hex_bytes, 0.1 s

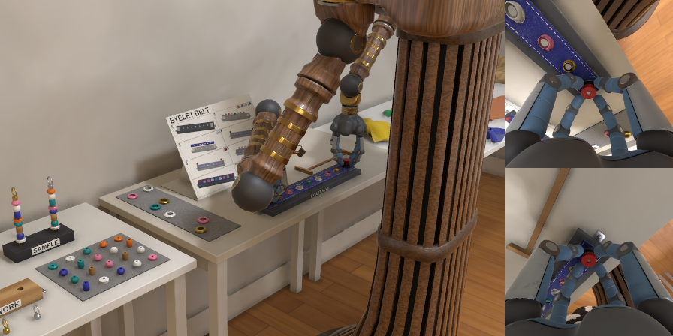R 359 886 2281, 0 100 -1, 63 -1 -77, 36, tips 0 -28 178, 27 0 178, 0 28 179, -28 0 179. L 57 887 1955, 1 100 1, 78 0 -62, 35, tips 0 27 179, 28 0 178, 0 -27 179, -28 0 179. Base. Camera 942, 0 38 93, 100 -1 0

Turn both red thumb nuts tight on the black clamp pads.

7F97F58038117F15B5D0E8008008008008008008008008008008008007FE8007F88177F35BCD1D80080080080080080080080080080E800801800800800
